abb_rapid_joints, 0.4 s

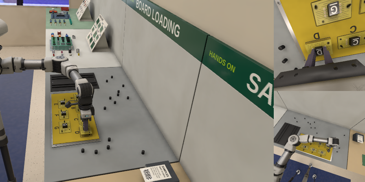R joints 40 90 88 83 91 92 100, 328 -578 895, 0 0 -100, 69 73 0, 25. Torso joints 626. Base. Camera -517 -1285 1729, 78 39 -48, 49 -87 9
MoveAbsJ [39.7,89.5,87.8,83.4,90.7,92.2,100.4], vmax, fine, tool0;
g_MoveTo 24.8;
Set_torso [626.3];
Set_base [0.0,0.0,0.0];

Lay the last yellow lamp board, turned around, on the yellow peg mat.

MoveAbsJ [39.6,88.4,88.8,83.6,91.7,91.0,100.3], vmax, fine, tool0;
g_MoveTo 0.0;
